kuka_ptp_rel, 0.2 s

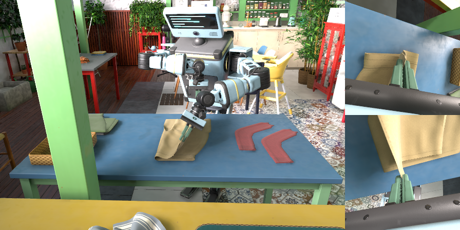R joints 122 -3 -92 114 96 -86 89, 279 80 142, -3 -1 -100, 45 -89 -1, 2. L joints 116 39 -101 80 -101 43 -108, 700 208 105, 54 -27 -80, 28 -84 47, 3. Torso joints 407. Base. Camera 1630 730 663, -79 -49 -38, -52 85 -2

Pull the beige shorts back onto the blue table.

R: PTP_REL {A1 1.45, A2 4.08, A3 2.43, A4 1.53, A5 2.94, A6 -2.18, A7 -2.83}
R: GRIP(0.0)
L: PTP_REL {A1 1.41, A2 -2.78, A3 0.15, A4 -1.80, A5 -0.27, A6 2.64, A7 1.28}
L: GRIP(0.0)
